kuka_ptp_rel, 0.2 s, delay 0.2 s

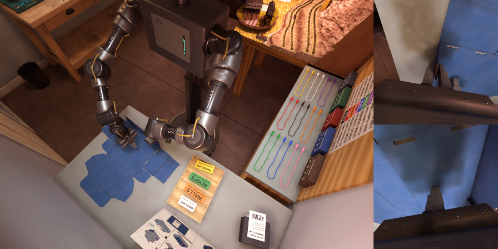R joints 66 4 -105 58 -51 -2 51, 533 -10 17, -1 27 -96, -100 -4 0, 0. L joints 65 20 -103 95 -55 -24 67, 442 71 47, 6 -24 -97, 100 1 6, 12. Torso joints 926. Base. Camera 663 536 1088, -36 -32 -88, -63 78 -3

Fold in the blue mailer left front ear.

R: PTP_REL {A1 0.00, A2 0.02, A3 0.01, A4 0.08, A5 -0.01, A6 -0.06, A7 0.04}
L: PTP_REL {A1 1.41, A2 1.97, A3 0.47, A4 4.05, A5 -1.25, A6 -2.09, A7 1.80}
L: GRIP(36.0)
